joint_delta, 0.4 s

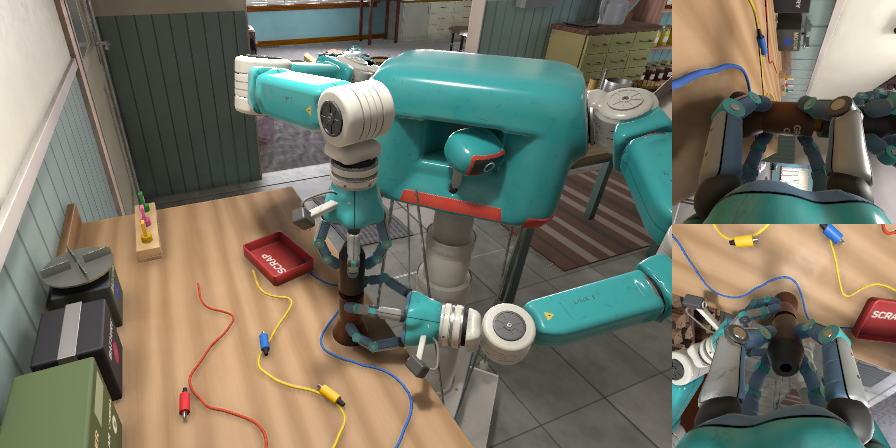R joints 100 31 -73 70 100 -95 -143, 522 -64 142, 1 1 -100, -92 -40 -1, 29, tips 0 -20 122, 22 0 122, 0 23 122, -21 0 122. L joints 68 35 -79 79 8 27 -71, 521 -55 54, 11 -99 -7, 72 3 70, 44, tips 0 29 122, 28 0 123, 0 -28 123, -32 0 122. Torso joints 420. Base. Camera 991 122 521, -77 -35 -53, -42 91 1

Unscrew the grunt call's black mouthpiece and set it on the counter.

R501499500499500498351485t500524486i465500477m502465478r533500478 L500500499499499500500485t501470484i456493468m508546462r541490474
